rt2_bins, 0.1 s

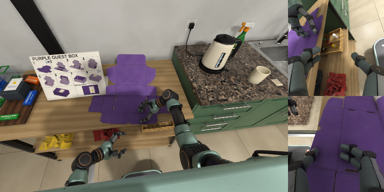R 499 -35 822, 4 70 -72, 100 2 8, 53, tips 0 -53 148, 12 18 144, -12 17 142. L 332 84 811, 45 -66 -60, -81 -1 -59, 75, tips 0 46 145, 12 -45 147, -12 -46 146. Base. Head -7 54. Camera 117 -8 1533, 59 -7 -81, -12 -99 0

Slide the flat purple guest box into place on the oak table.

0 128 128 128 128 128 128 178 128 128 128 128 128 128 128 128 128 134 126 134 127 134 126 136 128 122 128 128 135 128 128 134 128 128 128 128 128 128
